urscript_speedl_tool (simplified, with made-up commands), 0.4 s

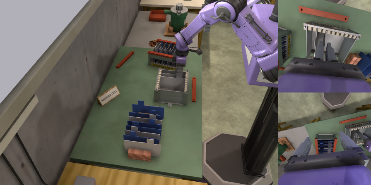R 368 652 1295, 0 100 0, -21 0 -98, 94. L 202 820 1077, 0 100 0, -18 0 -98, 13. Base. Camera 944, -1 66 75, 100 2 0

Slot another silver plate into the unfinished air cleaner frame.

right: speedl(in_tool([0.000, 0.000, 0.000, 0.00, 0.00, 0.00]), a=5)
right: rq_move(0)
left: speedl(in_tool([-0.043, 0.151, -0.098, 0.00, 0.00, 0.00]), a=5)
left: rq_move(220)
set_base([0.000, 0.000, 0.000])
